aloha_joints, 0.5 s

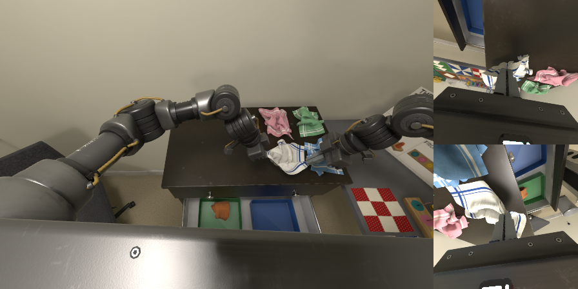R joints 77 68 -92 120 -61 1 58, 416 -330 509, 5 38 -92, -99 15 0, 2. L joints 65 -2 -77 91 -70 -24 82, 436 -161 509, 4 -53 -85, 100 7 0, 2. Torso joints 934. Base. Camera 120 2 1053, 54 2 -84, 4 -100 0
[1.136, -0.028, -1.336, 1.590, -1.215, -0.428, 1.435, 0.02, 1.349, 1.187, -1.604, 2.086, -1.065, 0.024, 1.006, 0.02, 0.934, 0.000, 0.000, 0.000]

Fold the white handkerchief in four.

[1.162, 0.228, -1.200, 1.906, -1.228, -0.316, 1.504, 0.05, 1.441, 1.167, -1.554, 2.099, -0.996, 0.241, 1.026, 0.00, 0.932, 0.000, 0.000, 0.000]
